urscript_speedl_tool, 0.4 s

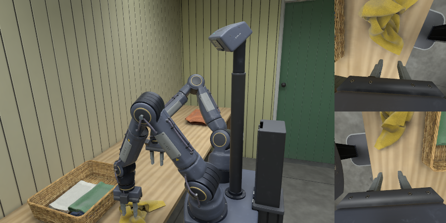R -87 624 1179, -3 100 -6, -92 0 38, 43. L -196 694 871, 0 100 0, 97 0 -23, 41. Base. Camera 1612, -1 28 96, 100 5 0

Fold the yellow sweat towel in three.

speedl(in_tool([0.000, -0.001, -0.001, 0.00, 0.00, 0.00]), a=5) # right
rq_move(155) # right
speedl(in_tool([0.006, 0.021, 0.021, 0.03, 0.01, 0.28]), a=5) # left
rq_move(161) # left
set_base([0.000, 0.000, 0.000])
